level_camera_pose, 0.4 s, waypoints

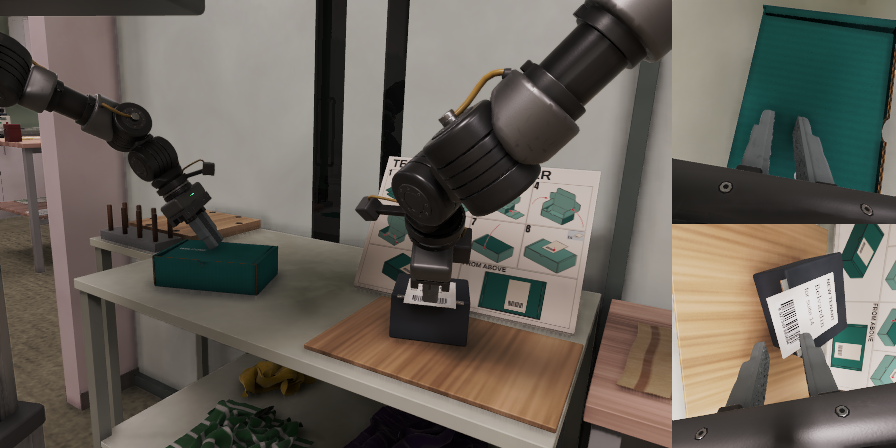R 140 224 648, 15 76 63, 17 -64 74, 30. L -255 269 1015, 55 83 8, -17 21 -96, 20. Base. Camera 350, 1 22 98, 100 -3 0
R535556412515576563517436574030 L436567504555583508483521404020 B500500500

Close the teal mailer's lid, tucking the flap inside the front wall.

R536559414515577563517436575030 L436569504555583508483521404020
